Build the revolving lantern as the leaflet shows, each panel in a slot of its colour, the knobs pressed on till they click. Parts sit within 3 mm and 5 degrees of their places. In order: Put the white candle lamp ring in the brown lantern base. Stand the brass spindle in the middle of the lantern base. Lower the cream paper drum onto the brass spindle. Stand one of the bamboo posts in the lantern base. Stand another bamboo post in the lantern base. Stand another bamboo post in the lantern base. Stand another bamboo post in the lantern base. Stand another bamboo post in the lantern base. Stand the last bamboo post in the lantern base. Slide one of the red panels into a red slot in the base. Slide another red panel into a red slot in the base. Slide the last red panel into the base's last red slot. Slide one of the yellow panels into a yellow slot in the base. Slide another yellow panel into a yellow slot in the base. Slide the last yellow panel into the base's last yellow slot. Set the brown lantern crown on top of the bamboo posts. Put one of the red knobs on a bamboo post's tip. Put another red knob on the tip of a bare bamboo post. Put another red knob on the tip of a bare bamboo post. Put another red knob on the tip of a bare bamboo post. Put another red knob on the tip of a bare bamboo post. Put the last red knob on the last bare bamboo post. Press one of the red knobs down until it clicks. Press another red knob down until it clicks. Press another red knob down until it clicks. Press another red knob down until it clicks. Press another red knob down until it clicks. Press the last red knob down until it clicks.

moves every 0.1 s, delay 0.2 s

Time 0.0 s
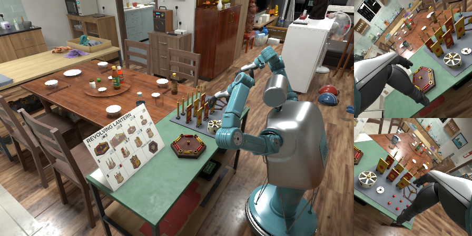C534 R604653581500600500418500558096t515488623i521606624m504606625e664637619 L556659507500600500582500442096t515512623i521394624m504394625e554653437

hold
R500499500 L500499500
R501496499e498498500 L501496500e499498502
R501492499e497496500 L501492499e498496503
R501488499e497493499 L501488499e499493503
R501485499e499490498 L501486499e500489502
R501482500e501486497 L501482500500500501500e502485501
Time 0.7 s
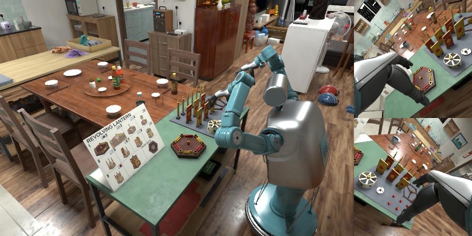C534 R605650581500600500418500558096t515488623i521606624m504606625e663636619 L556657507500600500582500442096t515512623i521394624m504394625e554651438

R501479500501500501500e501484496 L501478499e503483501
R501476499e500483495 L501476499e503482503
R500475499e500482494 L500475500e503481503
R500476500e502481494 L500476500e504481502
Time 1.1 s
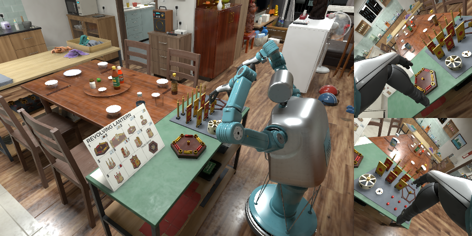C534 R605642581499600501418499558096t515488623i521606624m504606625e664629617 L557648506499600500582501442096t515512623i521394624m504394625e555644439

R500481500e503483496 L501480500e504483499
R500483500e503484497 L500482500e504483499
R500481500e503483496 L500481500e504482499
R501478500e503482495 L500479500e504482499
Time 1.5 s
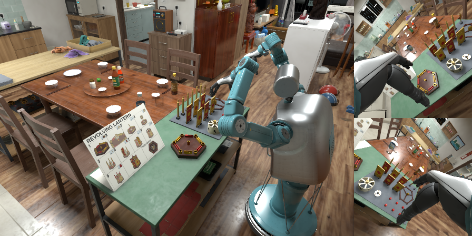C534 R605632581499600501418499558096t515488623i521606624m504606625e665622615 L557639506499600500582501442096t515512623i521394624m504394625e556636440

R500480500e503482496 L500480500e504482499
R500480500e503481496 L500480500e504481498
R500477500e503480495 L500477500501500500500e505479499
R500477500e503480495 L500477500e505480499
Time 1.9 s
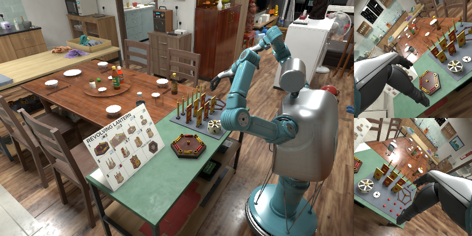C534 R605624581499600501418499558096t515488623i521606624m504606625e666614613 L557630506499600500582500442096t515512623i521394624m504394625e558627439

R500478500e503480495 L500478500e505480499
R500480500e503481495 L500479500e505480499
R500480500e503482495 L500480500e505481500
R500482500e502484496 L500482500e504483500
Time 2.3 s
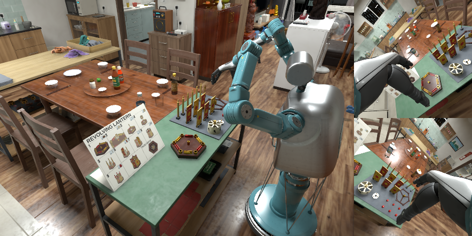C534 R605614581499600501418499558096t515488623i521606624m504606625e667605611 L557620506500600501582501442096t515512623i521394624m504394625e561619439

R499482500e502483496 L500482501e504483500
R500481500e502483496 L500481501e504482500
R500480500e502482496 L500480500e504482500
R500480500e502482496 L500480500e504481500
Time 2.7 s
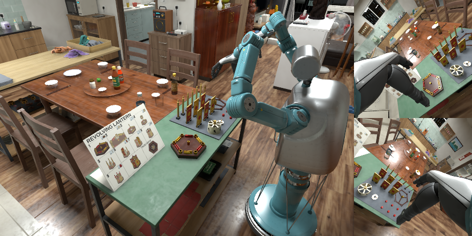C534 R605606581499600501418499558096t515488623i521606624m504606625e668598609 L557612506499600501582501442096t515512623i521394624m504394625e562611439

R499480500e502482496 L500481500e504481500
R500481500e502482496 L500481500e504481500
R500481500e502482496 L499481500e504481500
R500481501e502483497 L499481500e503482500
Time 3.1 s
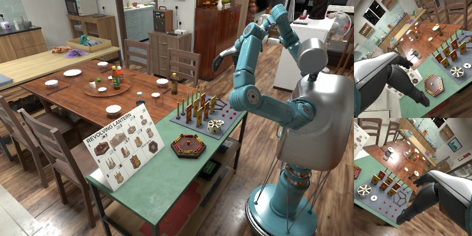C534 R605597581499600501418499558096t515488623i521606624m504606625e669590607 L557604506500600501582501442096t515512623i521394624m504394625e564603439

R499480501e501482496 L500480500e503481501
R499479500e501481496 L500479500e504480501
R500479500e501481496 L500479500e504479501
R500479500e501481496 L500479500e504480501
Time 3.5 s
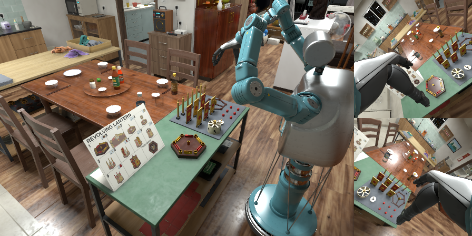C534 R605589581499600501418499558096t515488623i521606624m504606625e670582605 L557595506499600501582501442096t515512623i521394624m504394625e565595439

R500480501e501482496 L499480501e503481502
R499481501e500483496 L499481501e503482502
R499483500e500484497 L500483500499500500500e502483501
R500481500499500500500e500482497 L500481500e502482502
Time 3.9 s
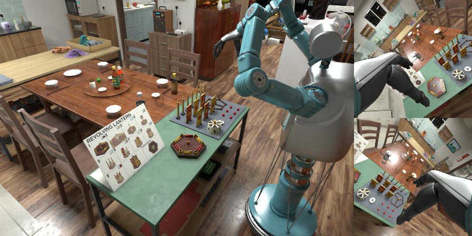C534 R605580581499600501418499558096t515488623i521606624m504606625e670575604 L556587507499600501582501442096t515512623i521394624m504394625e567587440

R500479500e500481496 L499478500e503480502
R500480501e499483496 L499480501e502482501
R499482501e499484497 L500482501e502484501
R499482500e499484497 L500482500e501484502
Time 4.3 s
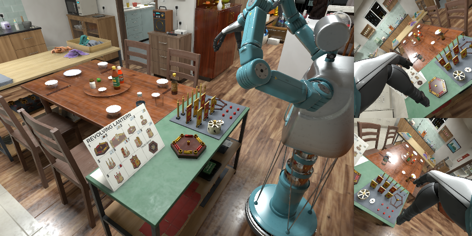C534 R605572581499600500418499558096t515488623i521606624m504606625e670568602 L556578507500600500582500442096t515512623i521394624m504394625e568579441

R500482500e498484497 L499482500e501485502
R500485500e498486498 L499485500e501486501
R499489501500500499500e498489500 L499489500e500489500
R499492501e498493500 L500492501
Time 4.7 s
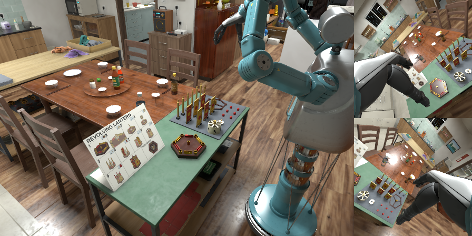C534 R605564581499600500418499558096t515488623i521606624m504606625e670561601 L556571507500600500582500442096t515512623i521394624m504394625e568572441

L500495501500500499500
L500499500
hold
L500499500
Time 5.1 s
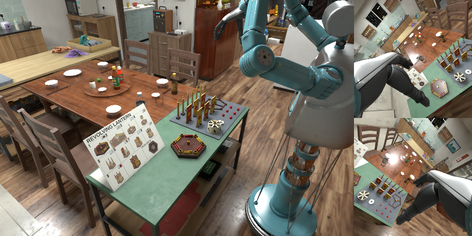C534 R604562581500600500418500558096t515488623i521606624m504606625e669560601 L556568507500600500582500442096t515512623i521394624m504394625e568570442

hold
hold
B501498499
B505493496
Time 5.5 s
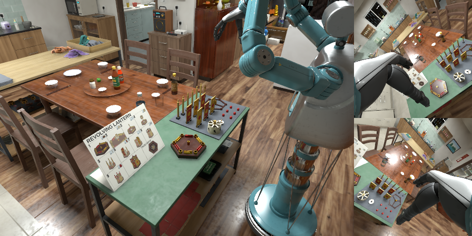C534 R604562581500600500418500558096t515488623i521606624m504606625e669559601 L556568507500600500582500442096t515512623i521394624m504394625e568570442

B511485492
B517476488
B523468484
B528462480
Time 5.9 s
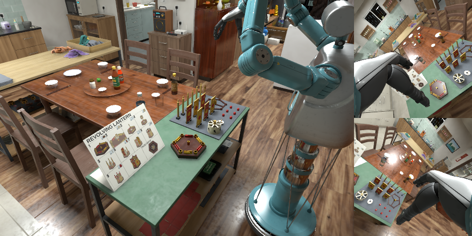C534 R606561587500600500419500559096t515488623i521606624m504606625e672559609 L556568514500600500581500441096t515512623i521394624m504394625e567570452

B531456477
B534452475
B536449473
B538447472
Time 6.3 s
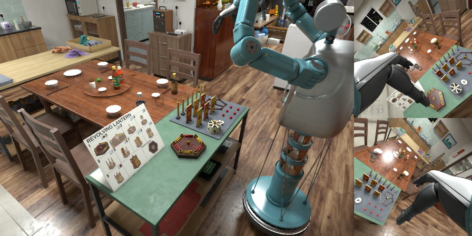C534 R612561615500600500423500564096t515488623i521606624m504606625e680559633 L558568545501600500577500436096t515512623i521394624m504394625e565570483

B538446472
B537447473
B535450474
B532454475
